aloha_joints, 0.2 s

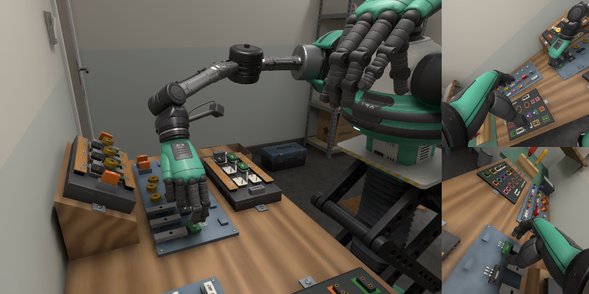R joints 102 12 -103 53 132 -60 -61, 600 37 62, 0 1 -100, 1 100 1, 45, tips 15 17 125, 23 76 126, 6 77 125, -10 40 66, -21 39 59. L joints 128 71 -79 121 90 -95 50, 432 244 318, 0 0 -100, -100 0 0, 96, tips 15 12 123, 21 -106 124, 4 -106 125, -13 -107 122, -28 -104 102. Torso joints 222. Base. Camera 736 500 387, -36 -85 -38, -92 39 0
[2.227, 1.243, -1.370, 2.118, 1.567, -1.653, 0.871, 1.00, 0.015, 0.012, 0.123, 0.021, -0.106, 0.124, 0.004, -0.106, 0.125, -0.013, -0.107, 0.122, -0.028, -0.104, 0.102, 1.773, 0.217, -1.795, 0.926, 2.309, -1.047, -1.057, 0.47, 0.015, 0.017, 0.125, 0.023, 0.076, 0.126, 0.006, 0.077, 0.125, -0.010, 0.040, 0.066, -0.021, 0.039, 0.059, 0.222, 0.000, 0.000, 0.000]

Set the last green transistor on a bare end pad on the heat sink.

[2.227, 1.245, -1.370, 2.118, 1.568, -1.652, 0.870, 1.00, 0.015, 0.012, 0.123, 0.021, -0.106, 0.124, 0.004, -0.106, 0.125, -0.013, -0.107, 0.122, -0.028, -0.104, 0.102, 1.740, 0.205, -1.792, 0.906, 2.292, -1.026, -1.075, 0.47, 0.015, 0.017, 0.125, 0.023, 0.076, 0.126, 0.006, 0.077, 0.125, -0.010, 0.040, 0.066, -0.021, 0.038, 0.059, 0.222, 0.000, 0.000, 0.000]
